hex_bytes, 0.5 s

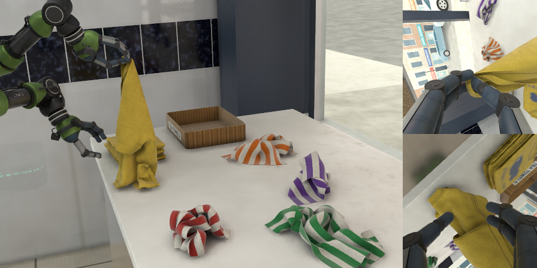R -353 512 1533, 61 67 42, 1 -54 84, 50, tips 0 -34 146, 12 33 147, -12 33 147. L -243 237 1536, 88 40 26, -43 90 8, 0, tips 0 6 146, 12 -3 147, -12 -6 148. Base. Camera 644, -2 30 95, 100 5 0

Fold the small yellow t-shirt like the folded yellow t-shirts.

8008008008008008009A68008008008008008008008008007F97D58297FD75B386FFF800800800800800800800800800800800800
